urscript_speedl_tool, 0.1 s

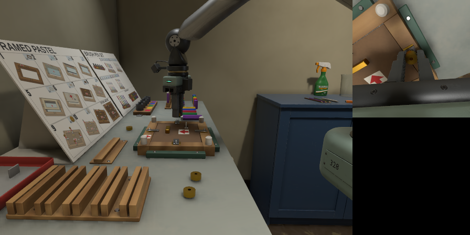R 5 161 734, 0 100 -1, 46 1 89, 18. Base. Camera 219, 0 23 97, 100 0 0

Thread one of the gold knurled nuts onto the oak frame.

speedl(in_tool([0.000, 0.001, 0.030, 0.00, 0.00, 0.00]), a=5)
rq_move(255)
set_base([0.000, 0.000, 0.00])
